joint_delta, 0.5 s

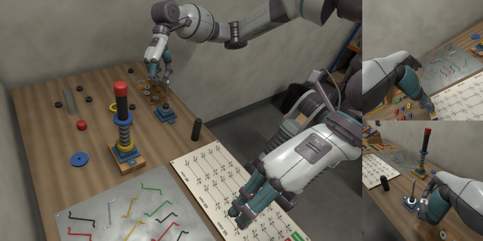R joints 0 44 25 119 77 -81 -7, 472 -422 121, -11 32 -94, 93 36 1, 8, tips 24 36 133, 27 75 136, 9 55 80. L joints 65 47 -49 132 41 -100 62, 584 143 255, 0 0 -100, -100 0 0, 119, tips 21 13 152, 30 -130 154, 6 -130 154. Torso joints 538. Base. Camera 874 216 644, -46 -56 -69, -83 55 11

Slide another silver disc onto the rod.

R569531452547487482618492t501511495i502489495m500500500 L500500500501500499501500 B500500500
